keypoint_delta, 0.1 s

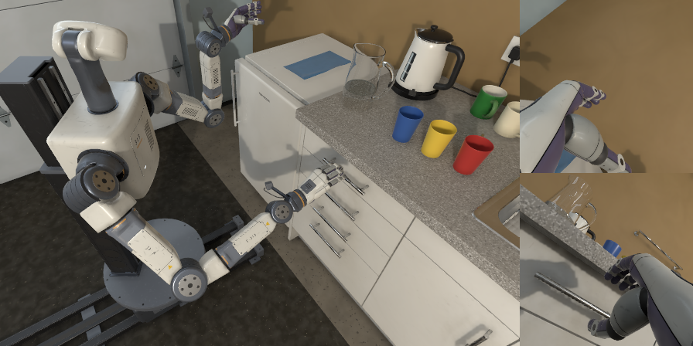R 239 766 714, 75 46 48, 39 -89 25, 65, tips 15 9 125, 20 89 125, 4 90 125, -13 86 121, -27 87 109. L 1 425 1217, 98 -17 8, 10 16 -98, 96, tips 15 12 123, 21 -106 124, 4 -106 125, -13 -107 122, -28 -104 102. Base. Camera 830, 0 72 69, 100 -1 0

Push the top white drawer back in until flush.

R465462476472524484487548496t500501499i501496500m500494500r500500500l500500500 L500500500501500501500501501 B500500500
